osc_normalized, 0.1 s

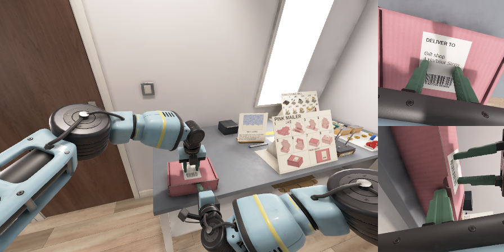R 550 47 58, 89 35 -31, 28 11 95, 0. L 620 95 85, 10 4 -99, 36 -93 0, 44. Base. Camera 206 19 532, 86 18 -47, 20 -98 0

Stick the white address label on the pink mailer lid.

[0.000, 0.000, 0.000, 0.000, 0.000, 0.000, 1.00, -0.062, -0.025, -0.002, 0.000, 0.000, 0.000, 0.21, 0.000, 0.000, 0.000]
